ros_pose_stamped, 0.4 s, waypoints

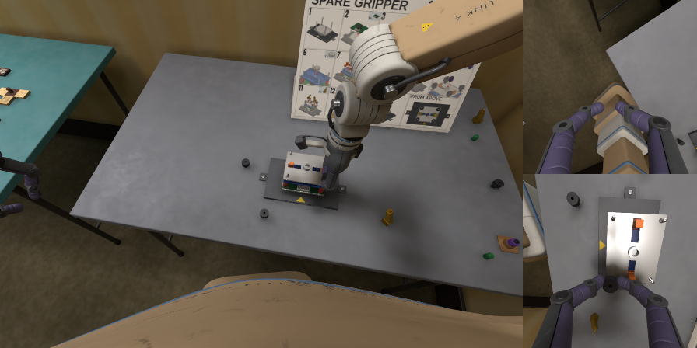R 358 -180 109, 0 1 -100, 97 -25 0, 15, tips 0 -15 146, 0 17 146. L 302 402 216, -1 0 -100, 72 -69 0, 16, tips 0 17 146, 0 -16 146. Base. Head -5 60. Camera 87 -3 623, 50 -4 -87, -8 -100 0
right_pose: {position: {x: 0.3585, y: -0.1795, z: 0.1093}, orientation: {x: -0.791, y: -0.612, z: -0.001, w: 0.003}}
right_gripper: {position: 0.0153}
right_thumb: {thumb_x: 0.0000, thumb_y: -0.0149, thumb_z: 0.1456}
right_index: {index_x: 0.0000, index_y: 0.0170, index_z: 0.1458}
left_pose: {position: {x: 0.3018, y: 0.4016, z: 0.2162}, orientation: {x: -0.920, y: -0.391, z: 0.003, w: 0.000}}
left_gripper: {position: 0.0160}
left_thumb: {thumb_x: 0.0000, thumb_y: 0.0165, thumb_z: 0.1455}
left_index: {index_x: 0.0000, index_y: -0.0161, index_z: 0.1463}
base: {forward: 0.0000, left: 0.0000, turn_left: 0.000}
head: {pan: -0.085, tilt: 1.046}

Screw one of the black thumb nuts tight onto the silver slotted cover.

right_pose: {position: {x: 0.3596, y: -0.1816, z: 0.1099}, orientation: {x: -0.970, y: -0.245, z: -0.001, w: -0.001}}
right_gripper: {position: 0.0002}
right_thumb: {thumb_x: 0.0000, thumb_y: 0.0015, thumb_z: 0.1380}
right_index: {index_x: 0.0000, index_y: -0.0054, index_z: 0.1360}
left_pose: {position: {x: 0.3017, y: 0.4015, z: 0.2163}, orientation: {x: -0.920, y: -0.391, z: 0.003, w: 0.000}}
left_gripper: {position: 0.0161}
left_thumb: {thumb_x: 0.0000, thumb_y: 0.0157, thumb_z: 0.1454}
